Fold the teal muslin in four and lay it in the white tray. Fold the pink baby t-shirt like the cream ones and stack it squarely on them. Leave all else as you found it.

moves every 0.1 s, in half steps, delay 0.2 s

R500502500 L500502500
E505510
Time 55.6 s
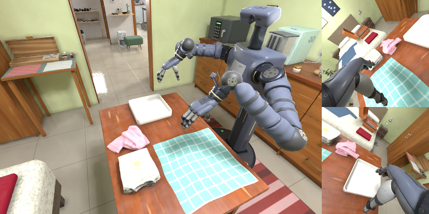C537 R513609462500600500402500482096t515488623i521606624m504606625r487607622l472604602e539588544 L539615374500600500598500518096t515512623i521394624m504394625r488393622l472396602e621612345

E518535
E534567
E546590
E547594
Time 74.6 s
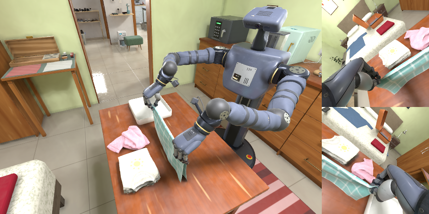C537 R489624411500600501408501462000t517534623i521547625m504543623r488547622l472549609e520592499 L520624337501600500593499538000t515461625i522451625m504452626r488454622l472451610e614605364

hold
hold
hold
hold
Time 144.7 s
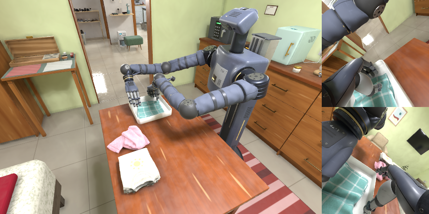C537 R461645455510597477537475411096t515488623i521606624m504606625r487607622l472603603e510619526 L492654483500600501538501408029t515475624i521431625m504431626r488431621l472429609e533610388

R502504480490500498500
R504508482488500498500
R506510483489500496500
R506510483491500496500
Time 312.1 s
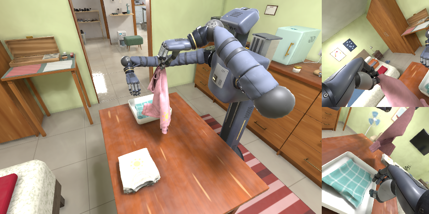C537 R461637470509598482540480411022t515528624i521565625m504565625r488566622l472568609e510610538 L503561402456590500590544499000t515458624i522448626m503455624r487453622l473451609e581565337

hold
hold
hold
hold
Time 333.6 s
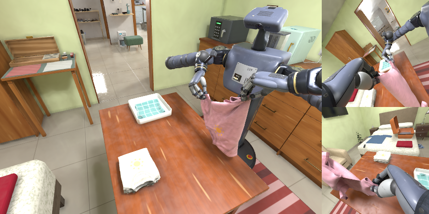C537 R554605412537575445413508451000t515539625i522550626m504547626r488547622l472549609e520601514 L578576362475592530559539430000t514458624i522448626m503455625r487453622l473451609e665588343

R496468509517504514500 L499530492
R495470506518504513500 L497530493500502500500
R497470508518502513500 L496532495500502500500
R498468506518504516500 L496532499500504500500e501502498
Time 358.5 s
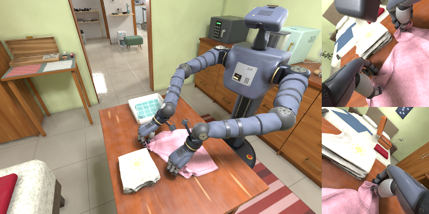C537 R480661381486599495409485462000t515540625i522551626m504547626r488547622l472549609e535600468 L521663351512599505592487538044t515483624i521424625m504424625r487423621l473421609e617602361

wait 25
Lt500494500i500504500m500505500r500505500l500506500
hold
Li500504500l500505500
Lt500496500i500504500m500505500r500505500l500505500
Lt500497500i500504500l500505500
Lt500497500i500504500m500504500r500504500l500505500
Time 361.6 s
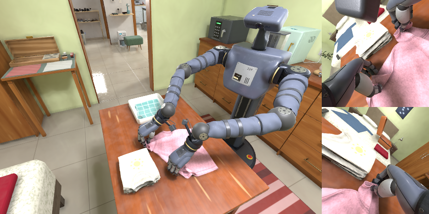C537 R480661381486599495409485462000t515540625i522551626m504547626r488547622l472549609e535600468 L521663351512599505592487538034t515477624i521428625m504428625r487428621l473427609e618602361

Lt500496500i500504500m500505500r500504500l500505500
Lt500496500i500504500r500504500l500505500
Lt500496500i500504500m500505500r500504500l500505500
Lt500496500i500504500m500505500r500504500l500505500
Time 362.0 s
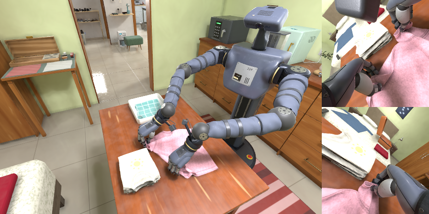C537 R480661381486599495409485462000t515540625i522551626m504547626r488547622l472549609e535600468 L521663351512599505592487538024t515473624i521434625m504434625r487433621l472434609e618602361

Lt500496500i500504500m500505500r500504500l500505500
Lt500496500i500504500m500505500r500504500l500505500
Lt500496500i500504500m500505500r500505500l500505500
Lt500496500i500504500m500505500r500505500l500505500
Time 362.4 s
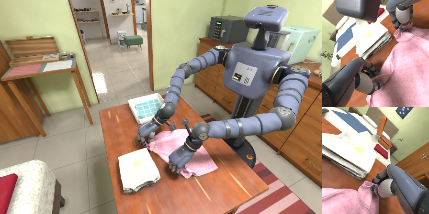C537 R480661381486599495409485462000t515540625i522551626m504547626r488547622l472549609e535600468 L521663351512599505592487538014t515468624i521439625m504440625r487438621l472440609e618602361

Lt500496500i500504500m500505500r500505500l500505500
Lt500496500i500505500m500505500r500505500l500505500
Lt499495500i500505500m500505500r500505500l500505500
Lt499495500i500505500m500505500r500505500
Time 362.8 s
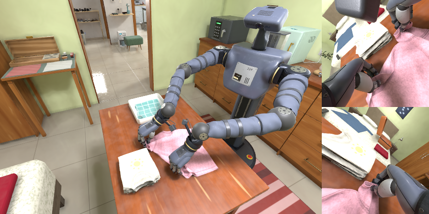C537 R480661381486599495409485462000t515540625i522551626m504547626r488547622l472549609e535600468 L521663351512599505592487538004t516464624i521443625m504446625r487444621l472447609e618602361

Lt500494500i500506500m500505500r500505500
Lt500492499i500507499r500505500
Lt500492498m500503498
Lt502477491i499512495m500508495
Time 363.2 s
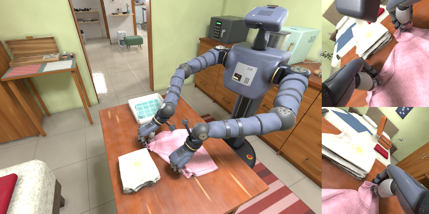C537 R480661381486599495409485462000t515540625i522551626m504547626r488547622l472549609e535600468 L521663351512599505592487538000t515464626i521447626m504449627r487451622l472451609e618602361

Lt504464483i498518492m501512493
Lt505457478i497522490m501514493
Li497522489
Lt504459478
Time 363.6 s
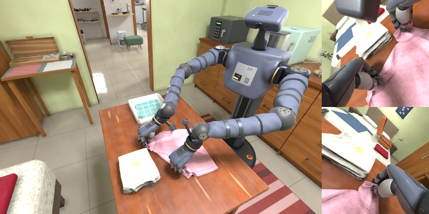C537 R480661381486599495409485462000t515540625i522551626m504547626r488547622l472549609e535600468 L521663351512599505592487538000t516462626i521447626m506449627r487453622l472451609e618602361

hold
hold
hold
hold
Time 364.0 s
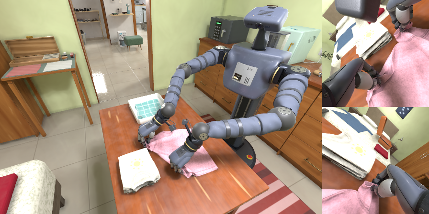C537 R480661381486599495409485462000t515540625i522551626m504547626r488547622l472549609e535600468 L521663351512599505592487538000t517462626i523447626m507449627r487453622l472451609e618602361

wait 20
L500496497499500502500
L499490494498500503500
L497482490498500506500
L497480488498500506500
L494478484497500508500
L494480481497500508500
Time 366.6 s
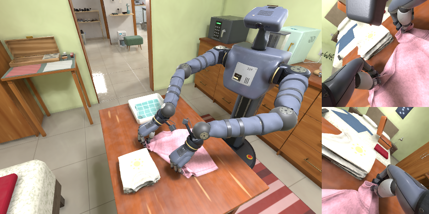C537 R480661381486599495409485462000t515540625i522551626m504547626r488547622l472549609e535600468 L521660349509600503592491538000t517461626i523447626m507449627r487453622l472451609e619601360

L493484475497500508500m498515492
L493490473498500506500
L492494470498500506500
L489496470498500506500
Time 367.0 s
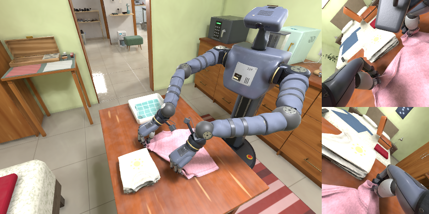C537 R480661381486599495409485462000t515540625i522551626m504547626r488547622l472549609e535600468 L519656344504600501592496538000t517461626i523447626m506449627r487453622l472451609e620600359

L489498470498500506500i496523489
L488502472496500505500
L488508476496500505500
L488510482497500508500
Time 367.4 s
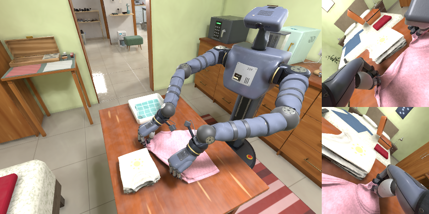C537 R480661381486599495409485462000t515540625i522551626m504547626r488547622l472549609e535600468 L517655338499600500592501538000t517460625i522446626m505453626r487453622l472451609e618601361

L492510487
L495508489498500503500
Lt503461479
hold
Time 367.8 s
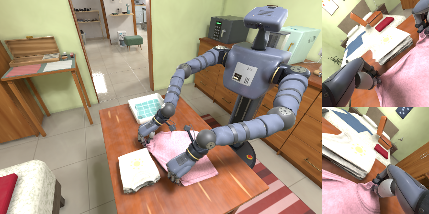C537 R480661381486599495409485462000t515540625i522551626m504547626r488547622l472549609e535600468 L515656334496600498592505538000t517460625i522446627m505453626r487453622l472451609e617602362

hold
R502494501500504500500 L500502500500502500500
R504486501498506499500 L500502500500504500500
R507478500498508499500 L498502499502508501500
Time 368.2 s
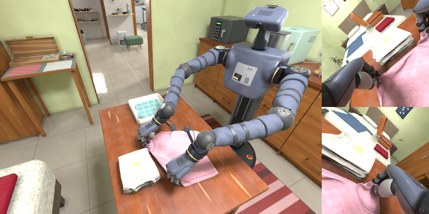C537 R480661381486599495409485462000t515540625i522551626m504547626r488547622l472549609e535599468 L514656334495600497592505538000t517460625i522446627m505453626r487453622l472451609e617603362

R509474501500510500500 L500502497502510501500
R514470505499510502500 L501502496500510500500
R519470504499508502500 L504500495499508502500
R524472508500506503500 L502500497499506504500
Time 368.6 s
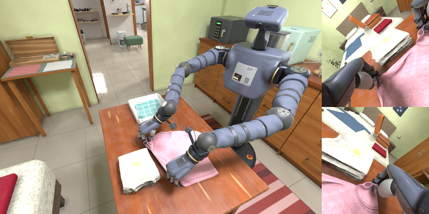C537 R482656381486599495406485469000t515540625i522551626m504547626r488547622l472549609e534596468 L514657333495600498594505532000t517460625i522446627m505453626r487453622l472451609e616603362

R529474508499502504500 L504502495499502509500e516494482
R533480509498500506500 L504502495499500509500
R535484510498500506500 L504502495497500510500
R537486510499500509500e491476516 L502502497496500512500
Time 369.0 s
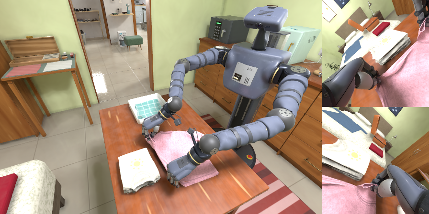C537 R487650383483598494406482472000t515540625i522551626m504547626r488547622l472549609e532592472 L515657332491600498595510529000t517460625i522446627m505453626r487453622l472451609e620603360

R539490511497500510500e492476514 L505504496495500514500
R542494510497500510500e495478511 L507502497495500514500
R541500512497500510500 L508504499497500515500
R539502511495500514500 L510504500496500516500
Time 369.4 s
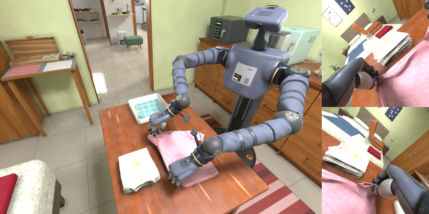C537 R495646385476597492407474472000t515540625i522551626m504547626r488547622l472549609e530588475 L515656331482598494594519529000t517460625i522446627m505453626r487453622l472451609e625605356

R541508512496500516500 L513506502494500518500
R542514510496500516500 L515506503495500521500
R540520509496500516500 L518508503495500521500
R537522510496500516500 L518510503496500519500
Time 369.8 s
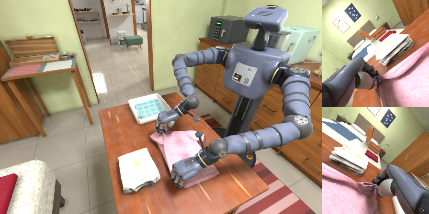C537 R504647387466593489411464473000t515540625i522551626m504547626r488547622l472549609e529589476 L517657331470595491591532528000t517460625i522446627m505453626r487453622l472451609e633607352

R535524510497500515500e507504487 L516512504494500518500
R533528512496500512500e507504487 L515512506496500516500
R532528511497500510500 L515510503496500516500
R531530508497500510500 L516510502495500514500
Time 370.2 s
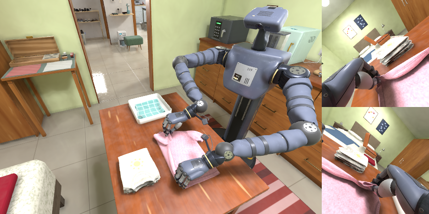C537 R511651389455588485416453475000t515540625i522550626m504547626r488547622l472549609e531591474 L520658332457589487585545526000t517459625i522446627m505453626r487453622l472451609e641615351

R529530508497502510500 L515512503496500512500
R524528508499502509500 L512512504497500510500
R520524507498500506500 L513510502498500506500
R514520505499500504500 L509508501499500504500
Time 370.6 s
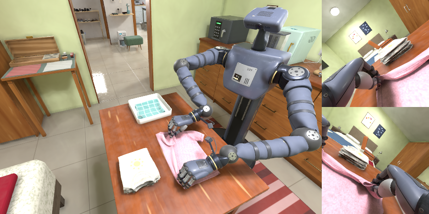C537 R517656391449584484419446476000t515540625i522550626m504547626r488547622l472549609e533596471 L523660333448584485580554525000t517459625i522446627m505453626r487453622l472451609e647624352

R510514503 L506506502
R504508501 L502504501499500502500
hold
hold
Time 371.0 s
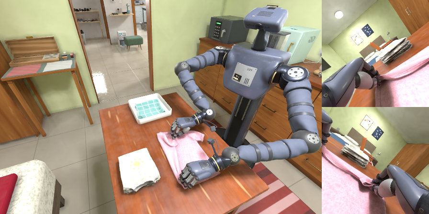C537 R520660392446583483421444476000t515540625i522550626m504547626r488547622l472549609e534598470 L525661333446583484579556525000t517459625i522445627m505453626r487453622l472451609e649626353

hold
hold
Rm501490494 Lm501510494
R500500500499498502500t503526487i498486493m500497496r499504500l499505501 Lt501473487i497516493m500503496r500495501l499496501
Rt501505496i499502499m500509499r499514501l499512501 L502500501t499496496i499499499m500490499r500490500l499489501
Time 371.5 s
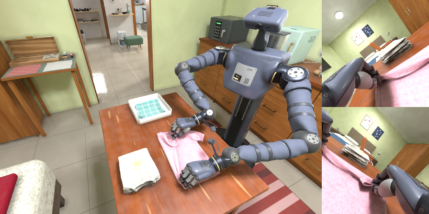C537 R520660392446583483421444476000t515540625i522550626m504547626r488547622l472549609e534598470 L525661333446582484579557524000t517459625i522445627m504454625r487453622l472451609e649626353

Rt499489500i498509499m500515501r500517500l500519501 Lt498512499i499490498m500483501r500482500l500483500
R500500500t499485501i496514500m501513500r501511500 L500500500t498517500i501490498m501482501r500487500
Rt500484501i498516499m501513500r501508499l501508499 L500500500t498518501i500490498m501485501r501491500l501493499
Rt500493500i499509500m500507499l501503499 Lt499507501i500496500m501494500r500496500l501496500
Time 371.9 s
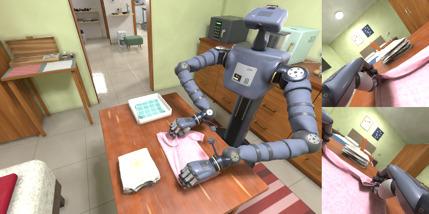C537 R520659392446582483421443476012t515533624i522559625m504560626r488563622l472566610e533598470 L525660333446582483579557524013t516466624i521437625m503439625r487438622l472435610e649626353

Rt500499500i499502500m500503500 Lr500497500
Lt500498500l500498500
hold
Rt500501500
R504500501 L502502501
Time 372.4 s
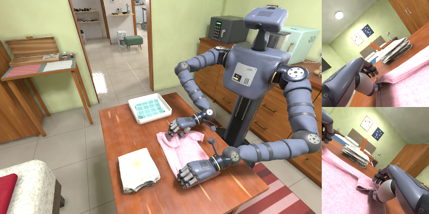C537 R520659392446582483421443476025t515527624i521566625m504566625r488567621l473569609e533598470 L525660333446582484579557524025t515473624i521433625m504433625r487433622l472431609e649626353

R510498503 L509498501
R518492506503500500500 L516492502
R524484508505502494500e500474497 L523484502501500496500
R527476507504502488500 L529476504501500491500e523452475
R529468508506500482500 L531468505504502488500e523434472
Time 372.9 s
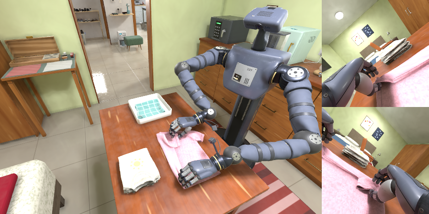C537 R522658393446583484421444475024t515527624i521566625m504566625r488567621l473569609e533596470 L527659333446583484579556524024t515473624i521433625m504433625r487433622l472431609e653625351

R529462511508498476500 L533464506504500484500
R532464511508494476500 L534468507505500479500
R532464511509488477500 L533468509506500477500
R532468511511486478500 L535472510508500476500
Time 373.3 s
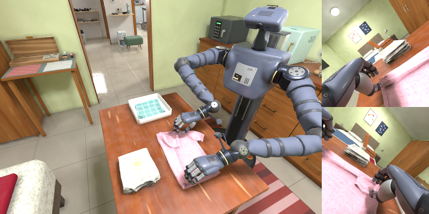C537 R529651395459590487414457473024t515527624i521566625m504566625r488567621l473569609e531589473 L534652335455588486584547526024t515473624i521433625m504433625r487433622l472431609e657613346

R533470512508484479500 L535474513508500476500
R534474515508484479500 L535476513508500479500
R534478515508484479500 L537480514506502477500
R537482514510484480500 L538486515506502477500
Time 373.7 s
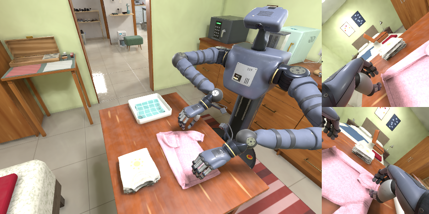C537 R537644398475596490412473461024t515527624i521566625m504566625r488567621l473569609e528585479 L542646337470595491591531528024t515473624i521433625m504433625r487433622l472431609e660603344

R541486515510482483500 L538490515506500477500
R543488516509480484500 L542494513506500477500
R543492516509480484500e494480518 L542496513507500480500
R540494516509482487500e499484509 L538498512506500482500
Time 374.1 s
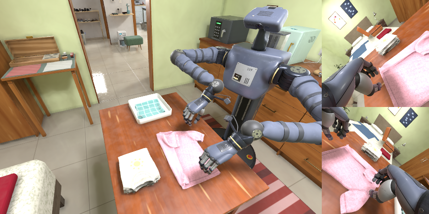C537 R546640401489599495415488448024t515527624i521566625m504566625r488567621l473569609e526583483 L551643340486599495595515529024t515473624i521433625m504433625r487433622l472431609e662599343

R532496513507486490500e499488509 L533498512504500484500
R525500510505490494500 L524500508504500488500e508484499
R515502506504492495500 L516504504503500492500e508486499
hold
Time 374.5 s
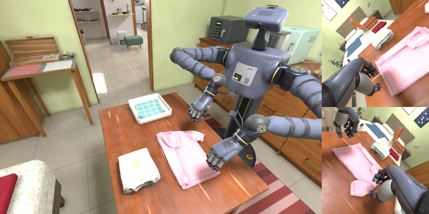C537 R554639404498600500422498438024t515527624i521566625m504566625r488567621l473569609e526581485 L560642343498600499596502529024t515473624i521433625m504433625r487433622l472431609e664596343

L502502501
R500500500
hold
hold
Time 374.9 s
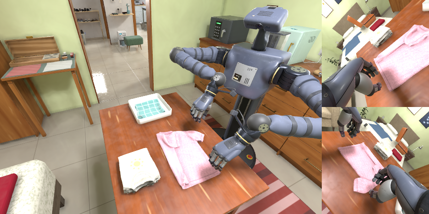C537 R555639405500600501423500436024t515527624i521566625m504566625r488567621l473569609e526581485 L561642343500600500596500529024t515473624i521433625m504433625r487433622l472431609e665595343

R504510498499504502500t500498500i500502500m500502500r500502500l500502500 L505508504499498502500t500503500i500498500m500498500r500497500l500497500
R510518497498508503500t500489500i500511500m500511500r500511500l500510500 L509514504t500511500i500489500m500489500r500489500l500489500
R515526496498510503500t500488500i500512500m500512500r500511500l500511500 L515522506499496504500t500512500i500489500m500489500r500489500l500489500
R517532493495512504500t500491500r500509500l500509500 L519528508498492506500l500492500
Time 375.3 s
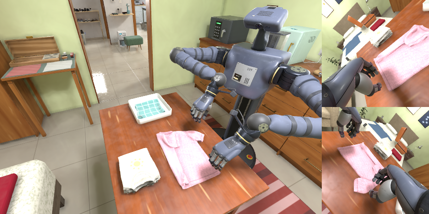C537 R556640405499600500421499438030t515524624i521569625m504570625r488570622l472572609e526581483 L562643344500600500596500530031t515476624i521430625m504430625r487429622l472427609e666596343

R517540493495516504500 L520534510497492508500
R516544494496518505500l500501500 L519536508498492506500
R515548496496516505500 L514538508498492506500
R511548498496514505500 L510540507498492506500
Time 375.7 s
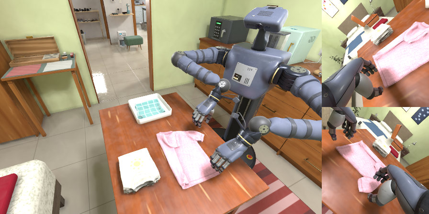C537 R560647403496600497415495447048t515515624i521578625m504578625r488579621l472581609e529586477 L566650346495600498594506535048t515485624i521422625m504422625r487421622l472419609e671599343

R507548500498508503500 L506542505
R504548501e507516487 L503542502
R503542500 L502538501e497504500
R502536501 L502534501e497500500
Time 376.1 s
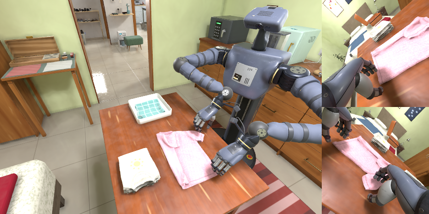C537 R561657403493600496412492453048t515515624i521578625m504579625r488579621l472581609e532593472 L567658347492600497592508538048t515485624i521422625m504422625r487421622l472419609e673603344

R502528501 L502524501e499504502
R502520501 L500520503e502508501
R500510500
L500504500
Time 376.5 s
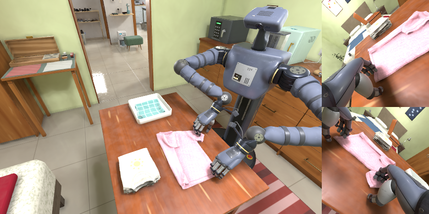C537 R562663403493600496412492453048t515515624i521578625m504579625r488579621l472581609e532595472 L567663347492600497592508538048t515485624i521422625m504422625r487421622l472419609e672604344

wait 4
R500504500
R500506500 L500504500
R500510500 L500506500
R500510500 L500506500
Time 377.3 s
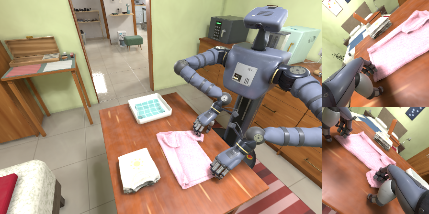C537 R562664403493600496412492453048t515515624i521578625m504579625r488579621l472581609e532596472 L567664347492600497592508538048t515485624i521422625m504422625r487421622l472419609e672604344

R500510500
R500510500 L500504500
R500512500 L500506500
hold
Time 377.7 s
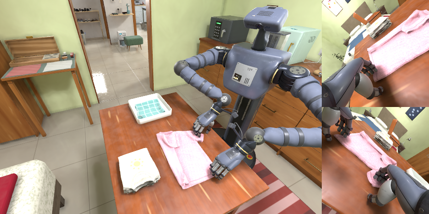C537 R562665403493600496412492453048t515515624i521578625m504579625r488579621l472581609e532596471 L567664347492600497592508538048t515485624i521422625m504422625r487421622l472419609e672605344

R497510500 L498506499
L498506499
L497506500
L499508502
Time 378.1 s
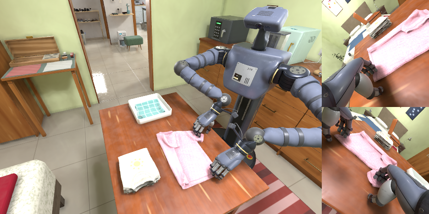C537 R562665403494600496412492453048t515515624i521578625m504579625r488579621l472581609e532596472 L567665347492600497592508538048t515485624i521422625m504422625r487421622l472419609e672605344

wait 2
Rt501502500i500499500m500499500r500498500l500498500 Lt501498500i500501500m500501500r500502500l500501500
R498510499t500505500i500495500m500495500r500495500l500495500 L498508499501500498500t501494500i500505500m500504500r500505500l500504500
R497510498501502498500l500495500 L495508496501500496500r500505500
R492510497502502497500i500495500m500496500r500495500l500495500 L492506497501500496500t501495500i500505500m500504500r500506500l500504500
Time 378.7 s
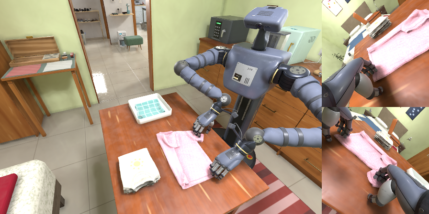C537 R562665403494600496412492453047t515515624i521577625m504577625r488577622l472579609e532597472 L567665347493600497592508538046t514485624i521423625m504423625r487423622l472421609e672605344

R491508496504500495500t501505500i500495500m500496500r500495500l500495500 L492506497501500496500t500496500i500504500m500504500r500506500l500504500
R492508497m500496500r500495500l500495500 L492506497t500496500i500504500m500504500r500506500l500504500
R492508497t501505500i500495500m500496500r500495500l500495500 Li500504500m500504500r500506500l500505500
R492508497t501505500i500495500m500496500r500495500l500495500 L495504496t500496500i500504500m500504500r500506500l500505500
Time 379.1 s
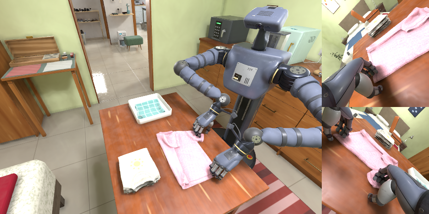C537 R561665402497600498412496453038t514518624i521571625m504571625r488571622l472572609e532597472 L566665346496600498592504538036t515481624i521430625m504429625r487431622l472426609e669605344

R492508497i500495500m500496500r500495500l500495500 L494506498t500496500i500504500m500504500r500506500l500505500
R492508497t500506500i500495500m500496500r500495500l500495500 L492506497t500496500i500504500m500504500r500506500l500506500
Rt500507500i500495500m500496500r500495500l500495500 L494506498t500495500i500504500m500504500r500506500l500506500
R492508497t500507500i500495500m500496500r500495500l500495500 L494506498t501495500i500505500m500504500r500506500l501506500
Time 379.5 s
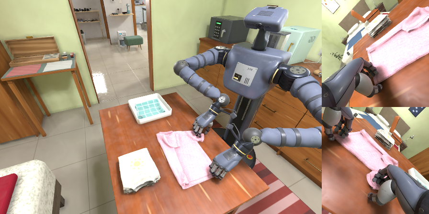C537 R560665402497600498412496453032t515519625i521565625m504566625r488564622l472566609e532597473 L565665346496600498592505538029t514478624i521434625m504434625r487438622l472433609e668605344

R491508499t500508500i500495500m500496501r500495500l500495500 L494506498t501495500i500505500m500504500r500506500l501506500
R491508499t500508500i500495500m500496501r500495500l500495500 L494506495t501494500i500505500m500504500r500506499l500506500
R492508497t500509499i500495500m500495500r500495500l501495500 L495506496t500494500i500505500m500504500r500506499l500506500
R492508497t500509499i500494500m500494500r500495500l501494500 L494508498t500494500i500505500m500504500r500506500l500506500
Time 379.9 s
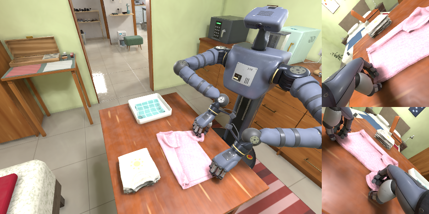C537 R559665401497600498412496453021t515524625i521559626m504561626r488558622l472559609e531597473 L564665346496600498592505538019t515473625i521440625m504438625r487446622l473440610e667605344

R494510498t500508500i500494500m500494500r500495500l500495500 L494508498t500494500i500505500m500504501r500505500l500506500
R494510498t500506500i500494500m500495500r500495500l500495500 L494510498t500493500i500506500m500504501l500506500
R494510498t500506500i500494499m500495500r500495500l500495500 L495510496t500492499i500506499m500505500l500505500
Rt500508500i500494499m500495500r500495500 L497510498501500498500t500493500i500506499m500505500
